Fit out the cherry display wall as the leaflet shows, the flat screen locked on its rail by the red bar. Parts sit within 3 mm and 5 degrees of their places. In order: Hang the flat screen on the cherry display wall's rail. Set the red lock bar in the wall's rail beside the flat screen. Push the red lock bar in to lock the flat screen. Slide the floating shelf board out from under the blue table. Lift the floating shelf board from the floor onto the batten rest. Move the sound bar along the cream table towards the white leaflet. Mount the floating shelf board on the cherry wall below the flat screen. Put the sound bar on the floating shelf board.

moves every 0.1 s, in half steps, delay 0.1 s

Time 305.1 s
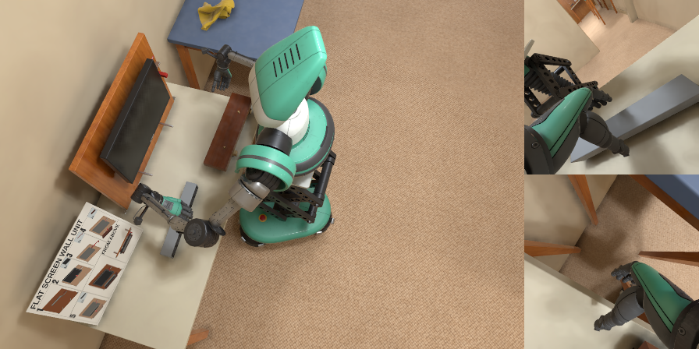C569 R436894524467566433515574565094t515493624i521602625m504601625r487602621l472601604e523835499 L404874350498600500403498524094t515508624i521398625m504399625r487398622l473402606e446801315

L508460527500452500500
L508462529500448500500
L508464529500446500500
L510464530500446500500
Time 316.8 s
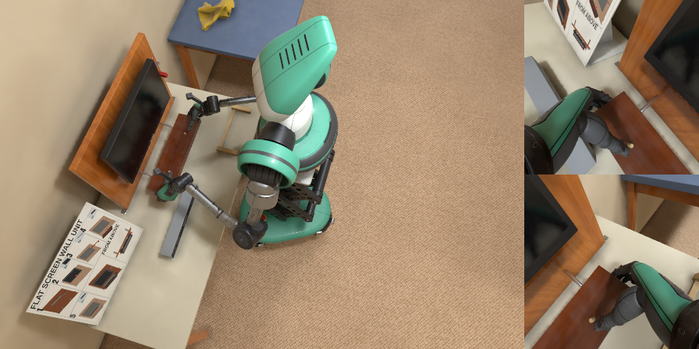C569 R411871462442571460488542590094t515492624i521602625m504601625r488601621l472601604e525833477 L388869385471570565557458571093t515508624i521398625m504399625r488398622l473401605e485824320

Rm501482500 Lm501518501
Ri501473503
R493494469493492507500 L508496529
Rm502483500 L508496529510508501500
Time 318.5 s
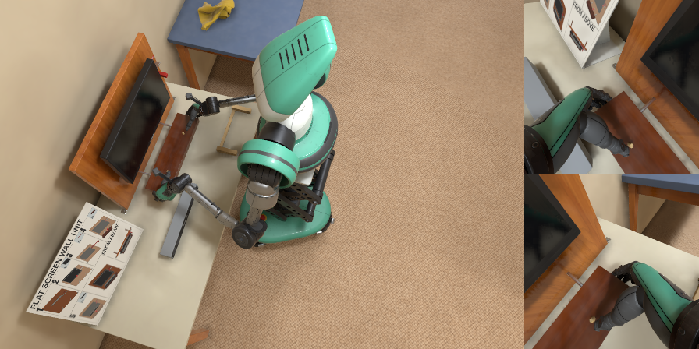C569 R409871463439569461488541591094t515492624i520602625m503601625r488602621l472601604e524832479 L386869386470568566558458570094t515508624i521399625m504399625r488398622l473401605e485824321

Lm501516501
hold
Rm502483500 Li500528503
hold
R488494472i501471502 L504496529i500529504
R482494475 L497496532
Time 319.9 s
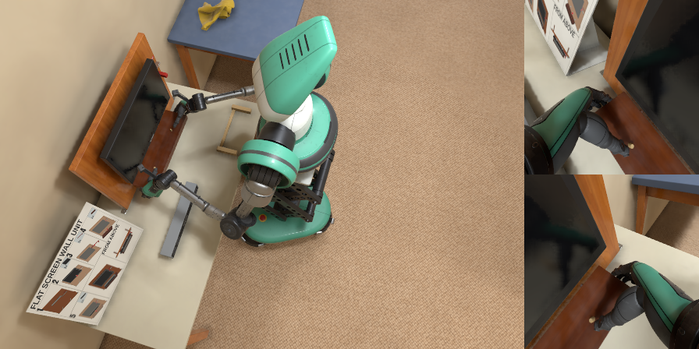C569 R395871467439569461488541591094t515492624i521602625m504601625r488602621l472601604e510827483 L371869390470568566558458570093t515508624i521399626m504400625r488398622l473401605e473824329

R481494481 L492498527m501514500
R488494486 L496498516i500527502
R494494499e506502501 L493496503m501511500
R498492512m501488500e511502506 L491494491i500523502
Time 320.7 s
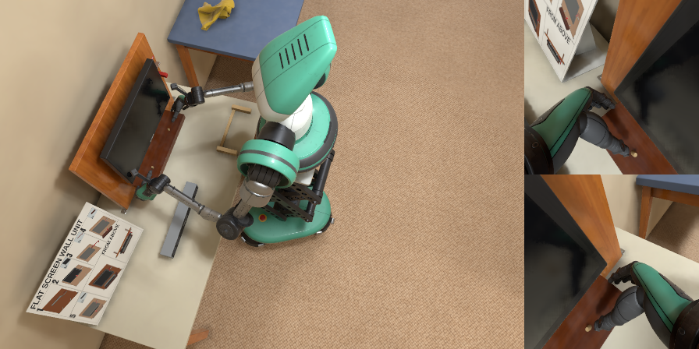C569 R392869473439567457485543589076t515492624i522580628m505588626r488602621l472601604e509826486 L366868386472566569560456567077t515507624i521421628m505410626r488398622l473401605e470822329

Ri500508500m499511499 Li500484499m499490499
Ri499517498 L498500500i500480498
R504500501i499519497 L500500500i499484498
R512496498i499515497 L510496498i500492498
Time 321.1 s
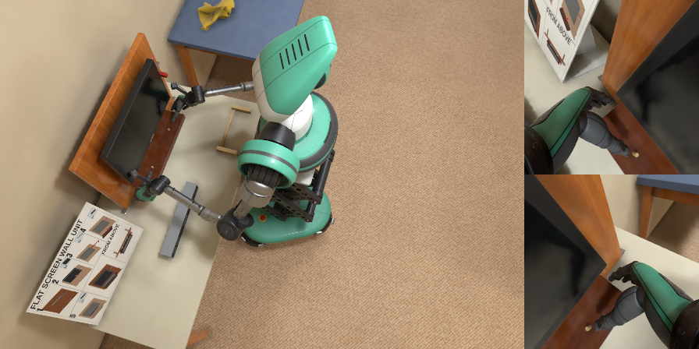C569 R392869473440567456484543589088t515492624i521590628m504600625r488602621l472601604e509826486 L366868386472566570560456566091t515507624i521404627m504399625r488398622l473400605e470822328

R525492496 L524490491i500497499
R546482493 L545480485
R563470485 L564470479e544490448
R576452477 L577454471e552480435
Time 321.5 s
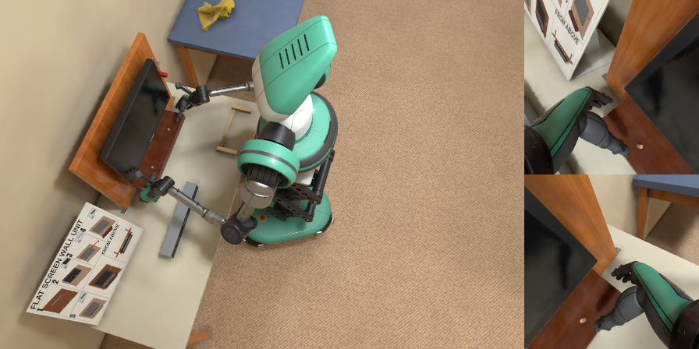C569 R399867472440567457484543589093t515492624i521601625m504601625r488602621l472601604e514827487 L373866384472566570560456566092t515507624i521402627m504399625r488398622l473400605e474822324

R577436471 L582440464e557472430
R562418463500498500500 L571426456e553462429
R539406455 L556418448500500502500e545454432
R514394448 L540412439
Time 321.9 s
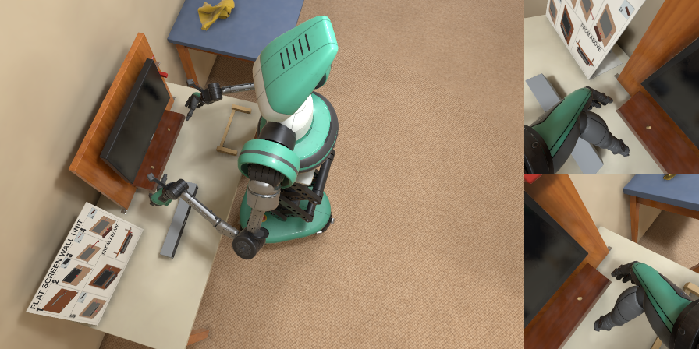C569 R412855466439567456484543589093t515492624i521601625m504601625r488602621l472601604e525829490 L387855376471566569560456567092t515508624i521402627m504399625r488398622l473400605e485817310

R499388443498498502500e444496481 L528412433502502502500
R491386438e429490475 L523410431502502502500
R490390436e422486468 L521414430
R493408426498498500500e421480472 L515434429500500502500
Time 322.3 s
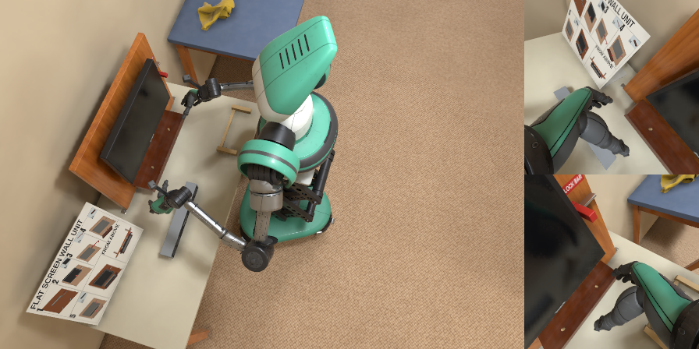C569 R413829453439566456483544588093t515492624i521601625m504601625r488602621l472601604e516828487 L394834361470565570561457567092t515508624i521402627m504399625r488398622l473400605e494806298

R499434415498496500500e425470491 L507460430
R507472402e437466503 L498494431
R512504395498498502500e453476489 L494520432
R516536391e479498466 L496542433502500502500
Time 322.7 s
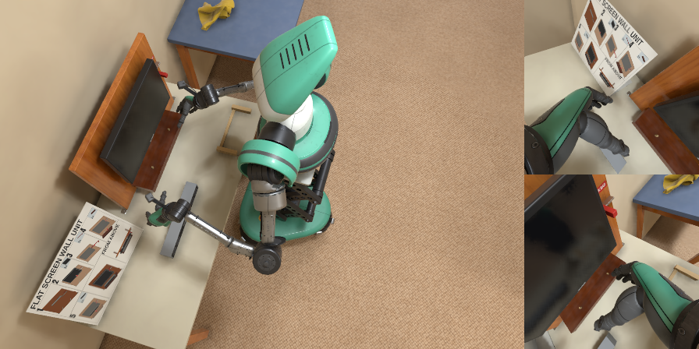C569 R414818435440565454482544588093t515492624i521601625m504601625r488602621l472601604e500822483 L395828346469565569561457567092t515508624i521402627m504399625r488398622l473400605e502803296

R521556390e496514449 L500554433
R524568396 L506558436
R525578403498498502500e525526443 L509562439
R524586411498496502500 L513566439
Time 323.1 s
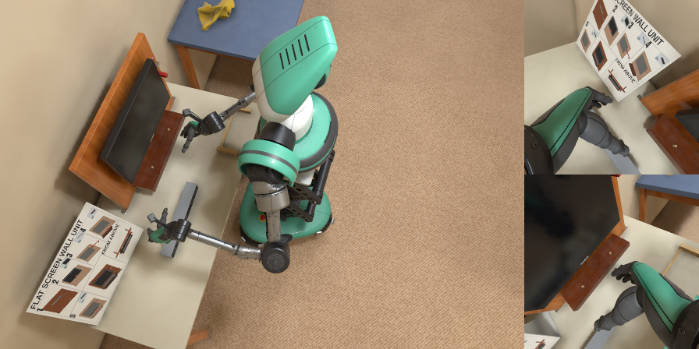C569 R417829415440565454481545587093t515492624i521601625m504601625r488602621l472601604e498823474 L395838334469564570562458566092t515508624i521402627m504399625r488398622l473400605e509805297

R525594417 L515568440
R522600424e520514461 L515572440
R518602432498498500500e497500477 L515574440
R513596443e473486494 L515570442500498502500
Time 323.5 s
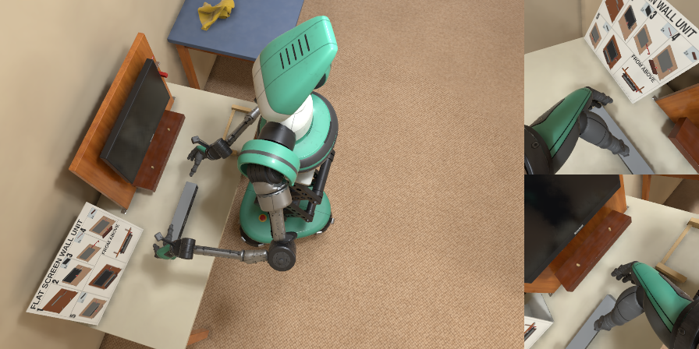C569 R423851395440564452479546587093t515492624i521601625m504601625r488602621l472601604e503828464 L399855320469564570562458567092t515508624i521402627m504399625r488398622l473400605e514806299

R507586456e471484494 L514562449
R504564472e485492490 L510548463
R502540486498498500500 L506528477
R501516494 L503512490
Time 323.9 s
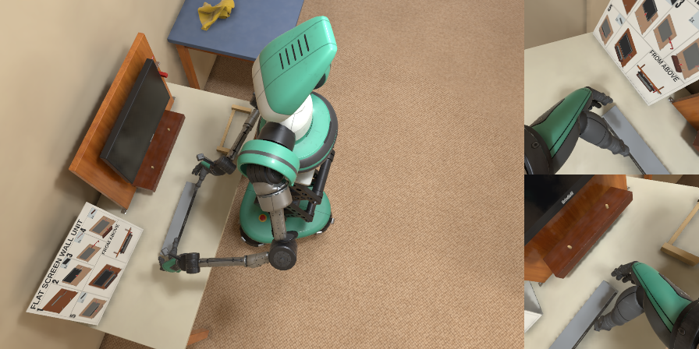C569 R424867386440563451479546586093t515492624i521601625m504601625r488602621l472601604e499826461 L401867310468564570561458567092t515508624i521402627m504399625r488398622l473400605e515807300

hold
L500500500500500500500
hold
R500500500
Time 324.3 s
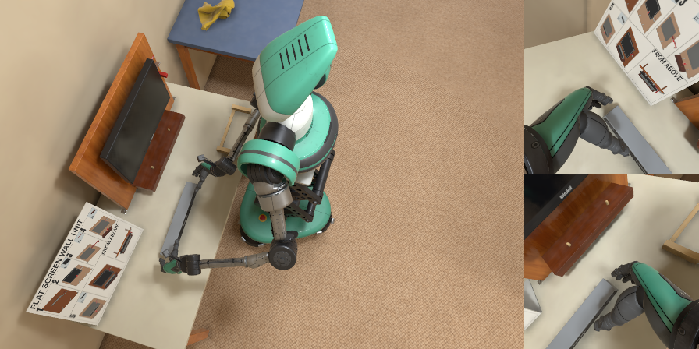C569 R424868386440563450478547586093t515492624i521601625m504601625r488602621l472601604e499826461 L402868309468564570561458567092t515508624i521402627m504399625r488398622l473400605e515807300

hold
R502500502 L499498504 B500501500
R501500506 L501498506 B500502500
R501500508 L503500509 B500504500
R503498509 L505502509 B500505500
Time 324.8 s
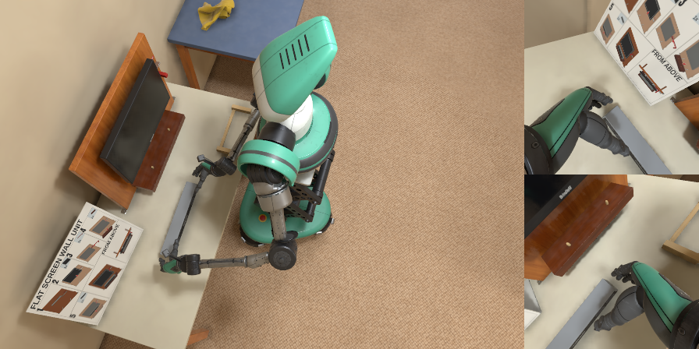C569 R424868386440563450478547586093t515492624i521601625m504601625r488602621l472601604e499826461 L402867310467564570561458567092t515508624i521402627m504399625r488398622l473400605e515807300

R504498513 L504500513 B500507500
R506500517 L504500517 B499508500
R505500519 L505500519 B499510500
R505500521 L507500521 B499511500
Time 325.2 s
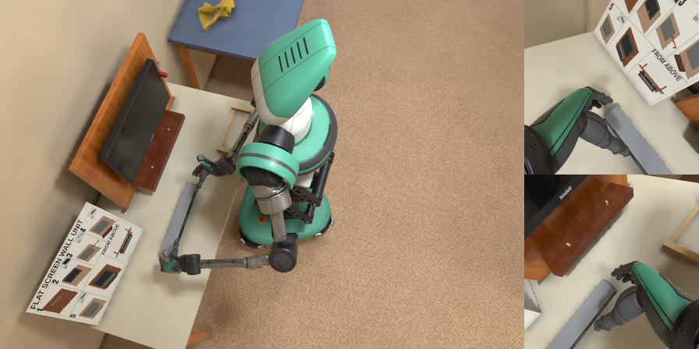C569 R424868386440563450478547586093t515492624i521601625m504601625r488602621l472601604e500826461 L402868310468564569561458567092t515508624i521402627m504399625r488398622l473400605e515808298

R507500523 L509500524 B500512500
R506500525 L506500525 B500513500
R508500528e506498527 L508500528 B500514500
R508500529e506498529 L510500530 B499515500
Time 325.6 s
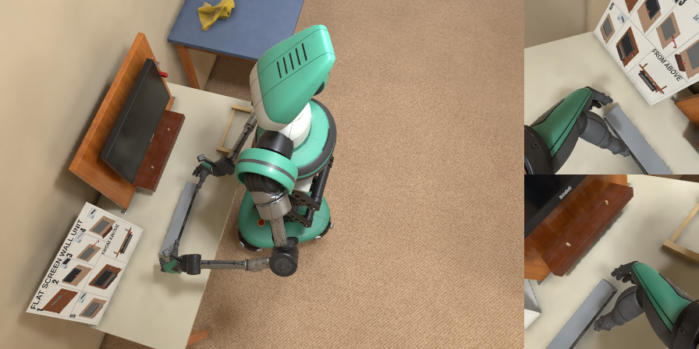C569 R425868386440563450478547586093t515492624i521601625m504601625r488602621l472601604e500827461 L402868310467564570561458567092t515508624i521402627m504399625r488398622l473400605e516809295

R510498530e508500529 L510500530 B499516500
R509500532e512502530 L510500530 B499516500
R509500532e512500530 L509500532 B500517500
R509500534e512498530 L509500534 B499517500
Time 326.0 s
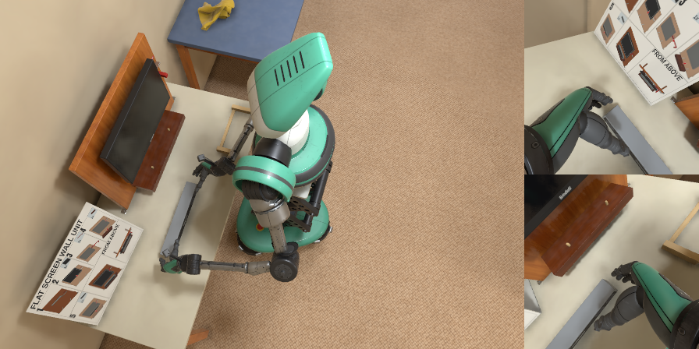C569 R425868386440563450478547586093t515492624i521601625m504601625r488602621l472601604e500827461 L402868310467564570561458567092t515508624i521402627m504399625r488398622l473400605e516810290

R509500534 L509500534 B499517500
R509500534 L511498534 B499517500
R511500534 L511498534 B500517500
R509500534 L509500534 B500517500
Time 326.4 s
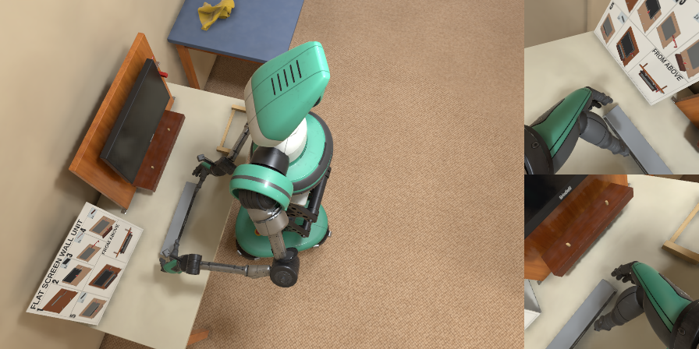C569 R425868386440563450478547586093t515492624i521601625m504601625r488602621l472601604e501827460 L402868310468564570561458567092t515508624i521402627m504399625r488398622l473400605e517812286

R509500532 L507500531 B499517500
R507500531e510492528 L509500532 B499516500
R510498530e508492528 L510500530 B499515500
R508498528e510492526 L510498528 B500514500
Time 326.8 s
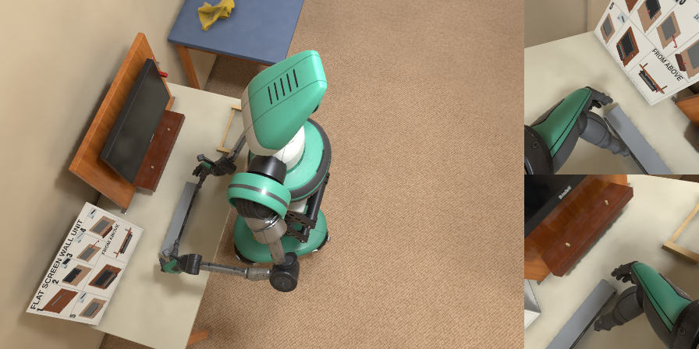C569 R425868387440563450478547586093t515492624i521601625m504601625r488602621l472601604e502826460 L402868310468564570561458567092t515508624i521402627m504399625r488398622l473400605e517814283

R508500528e513494522 L508498528 B500514500
R506500525e511494520 L506500525 B500513500
R507500521 L505502521 B499511500
R505500519 L505500519 B499510500
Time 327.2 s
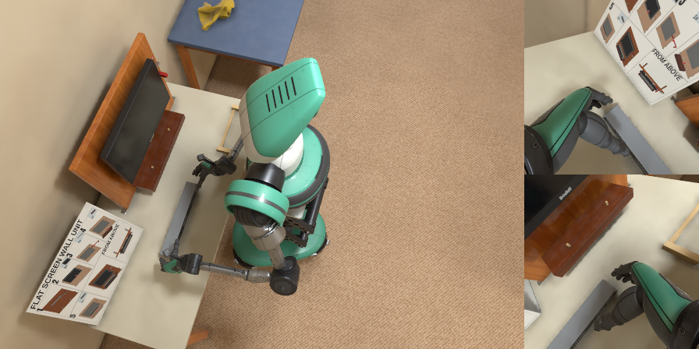C569 R424868387440563450478547586093t515492624i521601625m504601625r488602621l472601604e503824459 L402868310468564570561458567092t515508624i521402627m504399625r488398622l473400605e516816280

R506498517 L507498517 B499509500
R506500515 L506498515 B500508500
R502500510 L502500510 B500506500
R501500508 L500500510 B500504500
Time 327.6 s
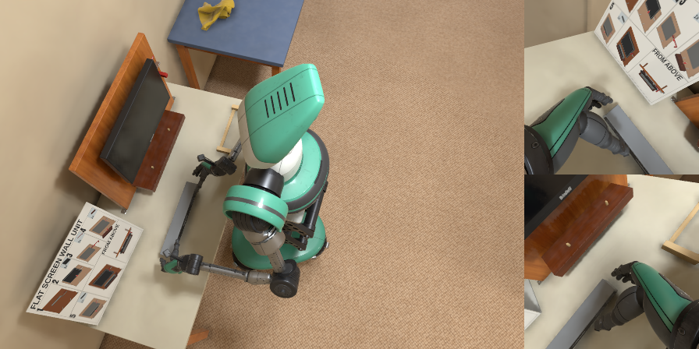C569 R425868386440563450478547586093t515492624i521601625m504601625r488602621l472601604e504824459 L402868310468564570561458567092t515508624i521402627m504399625r488398622l473400605e517817278

R501500506 B500502500
hold
L502498502
hold
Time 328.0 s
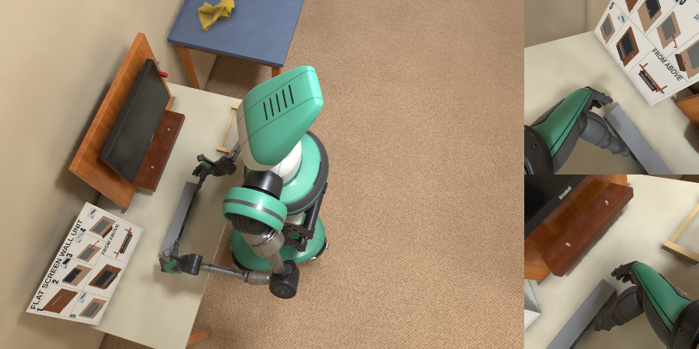C569 R425868387440563450478547586093t515492624i521601625m504601625r488602621l472601604e504823459 L402868310468564570561458567092t515508624i521402627m504399625r488398622l473400605e516817278

hold
hold
R496510499 L498512500
R492522499e508510485 L494528499
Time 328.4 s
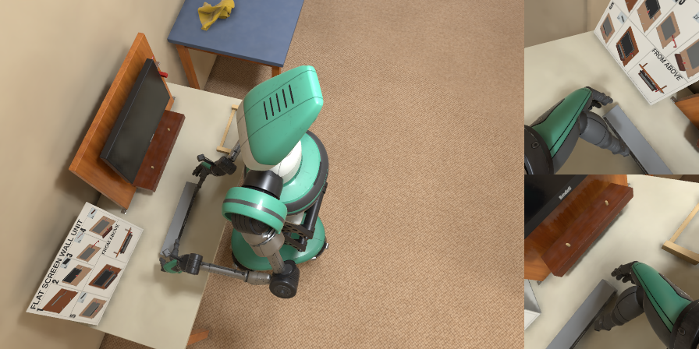C569 R424868387440563450478547586093t515492624i521601625m504601625r488602621l472601604e504823459 L402868310468564570562458567092t515508624i521402627m504399625r488398622l473400605e516817278

R487536494e516520472 L492544501
R483546489500502500500e518524462 L491552505
R484540483e515524458 L496546516
R487526478e515522456 L498528524
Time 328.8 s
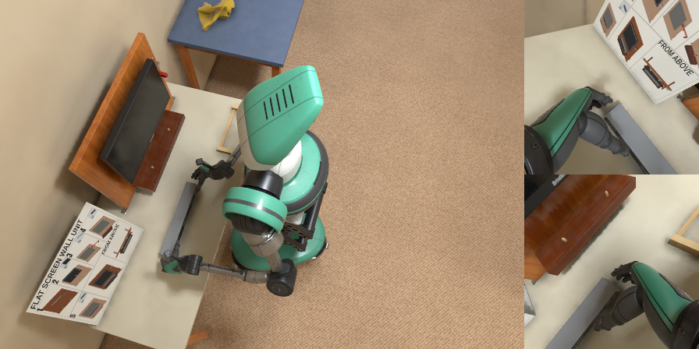C569 R421876385440563451479547586093t515492624i521601625m504601625r488602621l472601604e507827453 L400877311468564570562458567092t515508624i521402627m504399625r488398622l473400605e514820280

R490514472e513520453 L505514531
R491506468e511518453 L507502531498498500500
R494500475e510514461 L508500528i500497499
R495498477e508510471 L507500523
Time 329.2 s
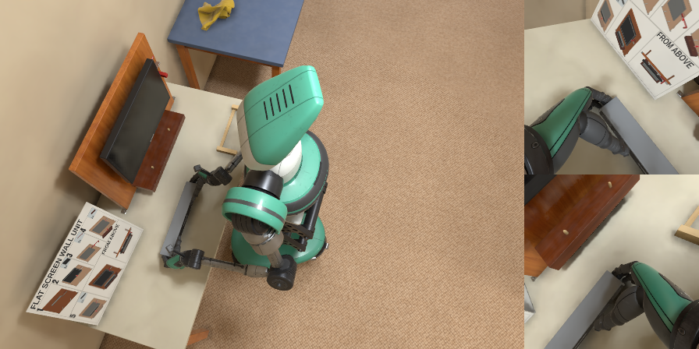C569 R419879380440563451479546586096t515492624i521604624m504603625r488602621l472601604e509831444 L401880316467564569561459568095t515508624i521398625m504398625r488398622l473400605e514822284

Ri501494502m499496501
Ri501492503m499494502r500498501 Li500505501m500506501r500501500
Ri500490503m499492502 Li500507501m500507501r500502500
Ri500489503m499491502r500496502 Li500508502m500508502
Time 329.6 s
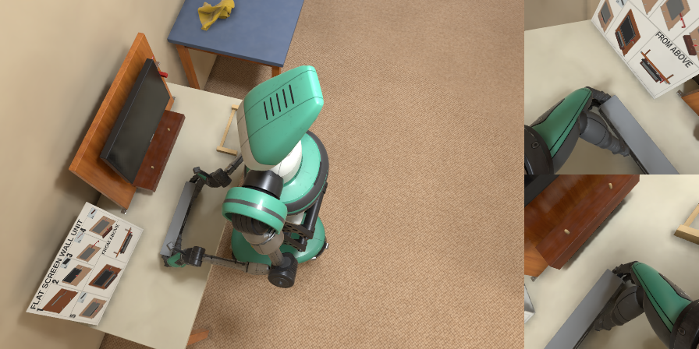C569 R419879379439564453480545587096t515493624i521608623m504607624r488604621l472601604e511832441 L401880317466565568560460569096t515507624i521393624m504394624r488396622l473400605e515823287

Ri500488503m499489502 Li500510502m500509502r500503500
R498496486i500487504m499489502r500496501e503502494 L502498514i500509502m500510502
R498488486i500486504m499489502e510504489 L504492517i500508501m500511501r500503500
R494476489i500486504m499488502r500496501e512506488 L499478520i501507501m500511501
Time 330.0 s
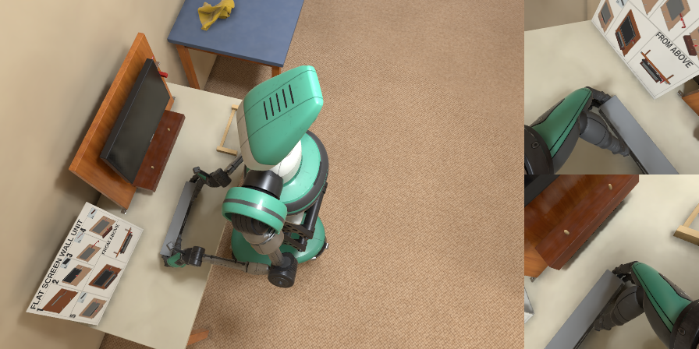C569 R419879380440565454481545587096t515493624i521606624m504606624r488603622l472601604e511832440 L401879317466566567560460569096t515507624i520394624m504394625r487398621l473400605e515823287

R488460496i501485504m500487502e505502497 L494464529i501507501m501512501
R480444515i501484504m500487502 L485448546i501508502m501514502
R471434534i501484504m501486502r500496500 L478438567i501510503r501504501
R467430558i501483503 L472432591i501512504m501516502r501505502
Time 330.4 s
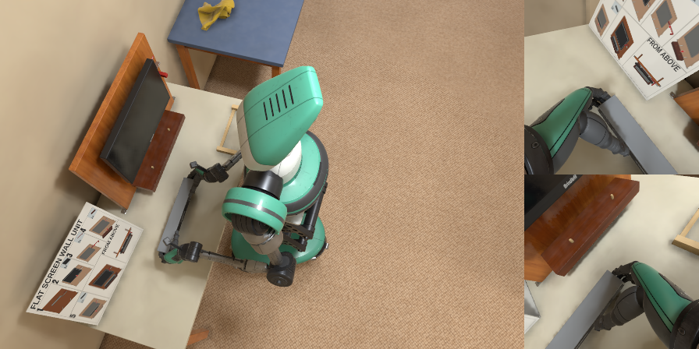C569 R417871384440565454481545587096t515493624i520605625m503604625r487602622l472601604e512833440 L399872321466566567560460569096t515507624i521392623m503393624r487396621l473400605e514824288

R468430576m501486501e493480558 L471434609i501513504m501517502
R472436589i502483503e500474569 L477440622506506501500i501514504m501518502e447528541
R478444594r501499500e508470570 L484448629i501515504m501519501r501506501e441522528
R487454599m500487500e519468572 L491458636i501516504m502519501e437518527
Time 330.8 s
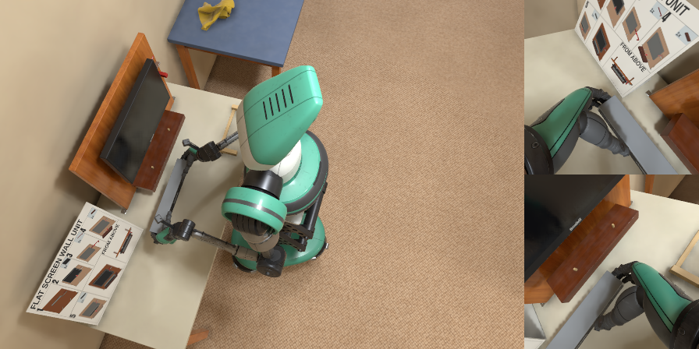C569 R411859404440565454482545587095t515493624i521603625m504602625r487600622l472601604e512829452 L393860341466566567560460569096t515507624i521393623m503394625r487397622l473400605e505830296

R491462602495496505500i501483503e527462573 L497468639i501516504m502520501e434516533
R496474605r500500501e534458570 L503478642i501517504e430512532
R496480605i501483504m500486501e536456566 L505486642506506501500m501520501r500504501e433510540
R497488603i501482504e534456558 L503492642i500517504e427506542
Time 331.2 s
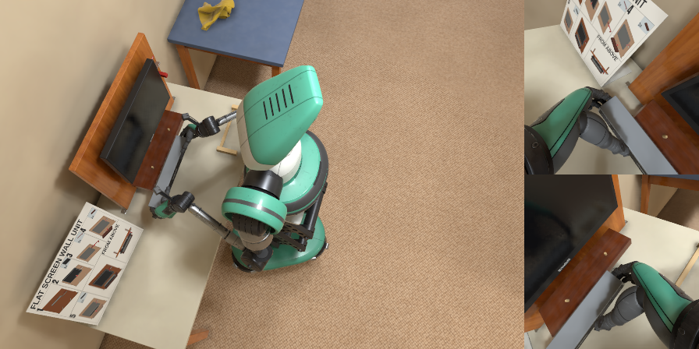C569 R410853429439565454482545588095t515493624i521603625m504602625r488601622l472601604e517821467 L391854366466566567560460569096t515507624i521396624m504397625r488399622l473400605e492833302

R491492598r500500499e527456549 L500496635i500517504e419500540
R482496580e513466534 L490500618i500517504r500502501e423494541
R471498560495496503500i501481503e495480519 L479502598i500517504m501519500e430490538
R456498534i501480503e477494505 L467500572i500517503r500500501e433486530
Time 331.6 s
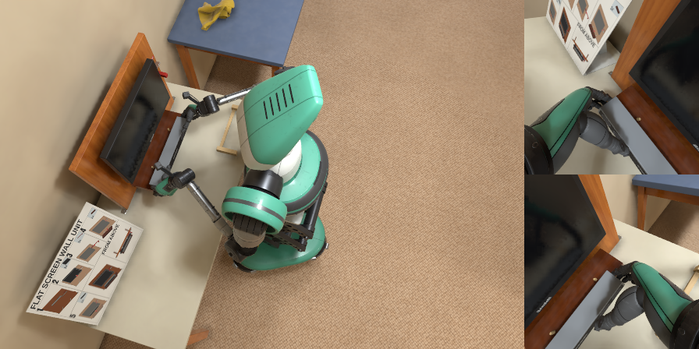C569 R408853451439565454482545588095t515493624i521603625m504602625r488601621l472601604e523812477 L388854389466566567561461569094t515508624i521397625m504399625r488401622l473400605e477834310

R445498514m501485501r500501500 L458498550r500499500e433482516
R446498498 L456498536i500517503e445482514
R451498491i501481503 L461498530r500498499
R462494486 L476496527m501516500
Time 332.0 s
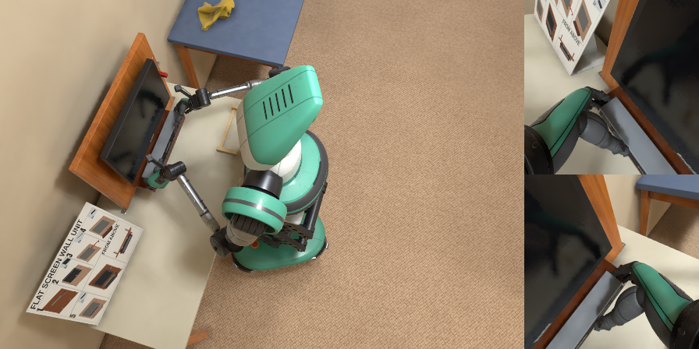C569 R399854459439565455482545588094t515493624i521601625m504601625r488602621l472601604e517812477 L379855395467566568561460569093t515508624i521399625m504400625r488400623l473400605e464830314

R474494484m500487501 L488494525
hold
L505494519
Lm500515500
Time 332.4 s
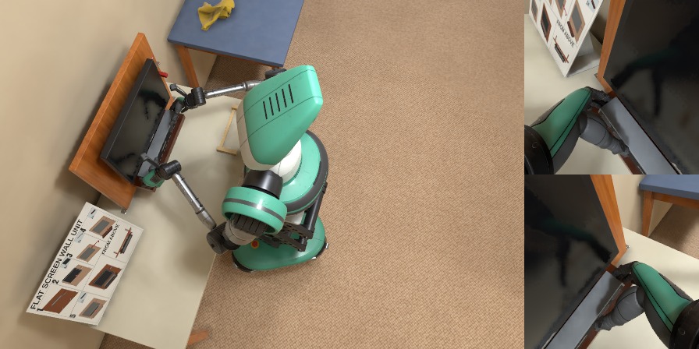C569 R395854460439565455482545588094t515493624i521601625m504601625r488602621l472601604e513812476 L375855397467565568561460568093t515508624i521398625m504400625r488398622l473400605e461829316

hold
Rm500488501 L507496519504506501500
R493498479493494505500
R493500479493494507500 L507496519506504503500m501514500
R495500479495494507500i500481504 L509496518505504505500
R495498479495494507500 L509496518
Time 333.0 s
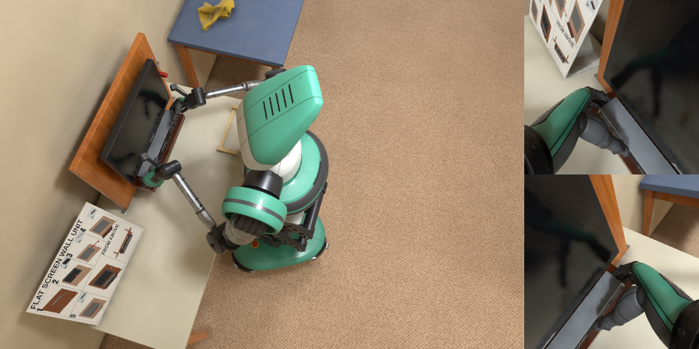C569 R395854460438564454482545588094t515493624i521601625m504601625r488602621l472601604e513813475 L375855397466565568561461569093t515508624i521398625m503400625r488398622l473400605e461829317

Rm500488501 Li501517502m502514500
hold
Ri501482503 Lm502513500
Li500517503m501513500
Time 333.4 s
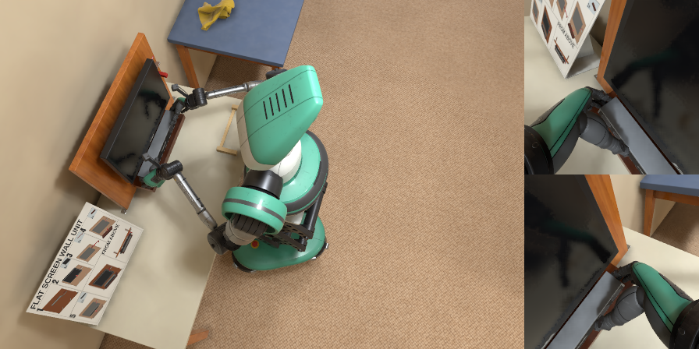C569 R395855460437563454481545587093t515493624i521600626m504600626r488602621l472601604e514813475 L375855397464565567562462569093t515508624i521399625m504400625r488398622l473400605e461829316

Rm500490500
R493498477495494505500i501482502 L507500519506506501500m501512500
R495504477 L507506519
R495510477i501482502m501490501 L507512517
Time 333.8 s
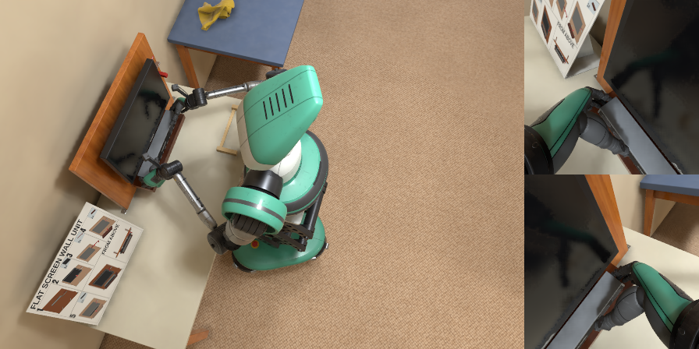C569 R395855460436562454481544587093t515492624i521601626m504600625r488602621l472601604e514813475 L375855397464565568562462569094t515508624i521398625m504399625r488398622l473400605e461829316

R495512477 L507512517
R493512477m501491501 L507512517m501512501
R493510479i501483503 L507510517
hold
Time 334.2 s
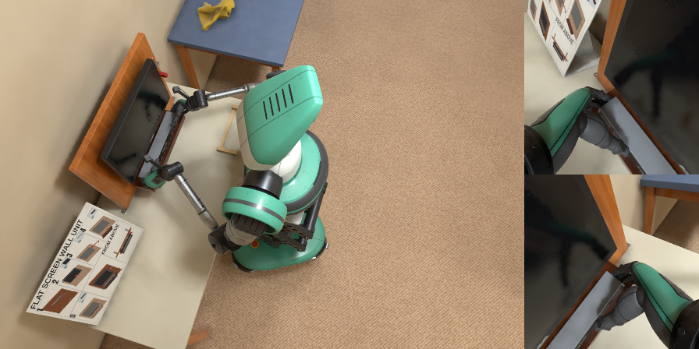C569 R395859460436562454481544587093t515492624i521601625m504601625r488602621l472601604e514814474 L375859397464564568562462569094t515508624i521398625m504399625r488398622l473400605e462830316

Li500518504
R495498477
hold
R495498479 Li500519503
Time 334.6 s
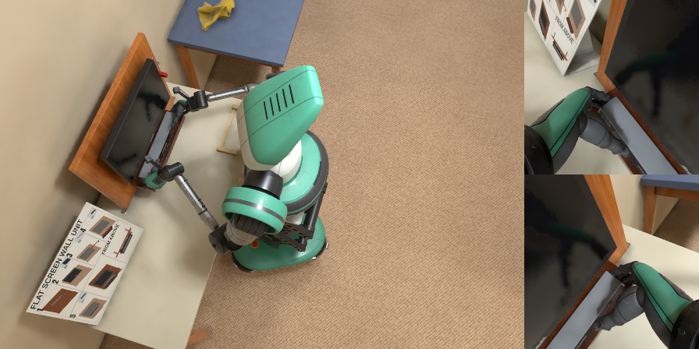C569 R395859460436562454480544587093t515492624i522601625m505601625r488602621l472601604e514814474 L375859397464564568562463569094t515508624i521398625m504399625r488398622l473400605e462830316

R494498483m499491501 L504500513m500511501
R495496491m499492501 L501500508
R495496503i500483503 L494498497
R496496514 L490498488504504501500i499516502
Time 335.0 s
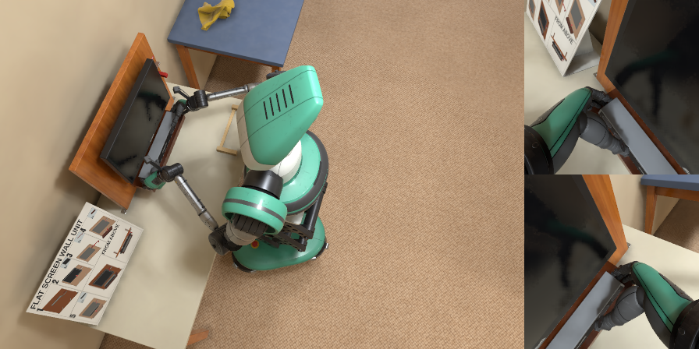C569 R395859461436562454480545587092t515492624i521599626m504599626r488602621l472601604e514814474 L375860396465564568563462568090t515508624i521402626m504402626r488398622l473400605e462830316

R501496520i500487502m500496500 L491496478m501505500e496496475
R511492520i500491501m500501499 L500494474i500508501m501500500
R533482509i500497500m500506499 L523486471i501502500m500492499
R555474496i500508499m500507499e550474530 L549476473i501489499m499490499
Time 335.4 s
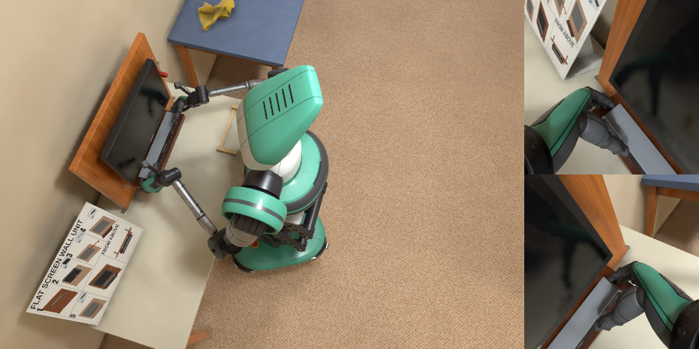C569 R396859465437560452478546586083t515492624i521586628m504594626r488602621l472601604e516812476 L374859392465563570564461567081t515508624i520415628m505408626r488398622l473400605e462829312

R573462489i500514498m500506500 L569464472i500485498
R583456484i500513498 L579456470i500487498
R590448483 L586448468e542502452
R590444481 L586446468m500499500e537498453
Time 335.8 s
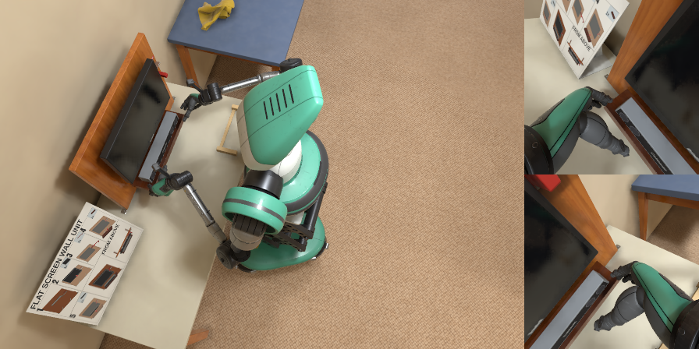C569 R411851462436560452478546586093t515492624i521600626m504601625r488602621l472601604e528806482 L388851386465563570564461567093t515508624i521400626m504399625r488398622l473400605e470831304

R574452481 L573452475
R553464486500498500500 L553464482
R528480492 L528482490
L509494497
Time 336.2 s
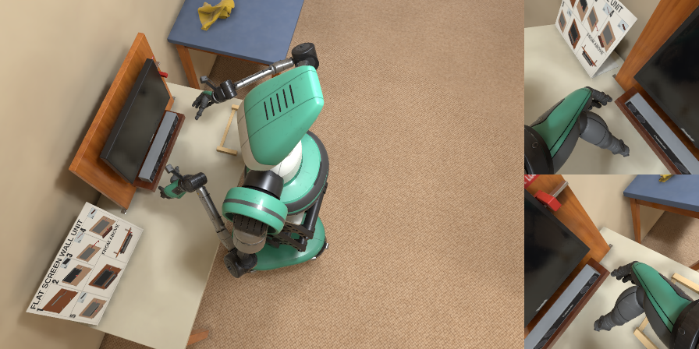C569 R425842459436560452478545586094t515492624i521601626m504601625r488602621l472601604e540792489 L402842381465563570564461567094t515508624i521399626m504399625r488398622l473400605e477831296

hold
hold
hold
hold
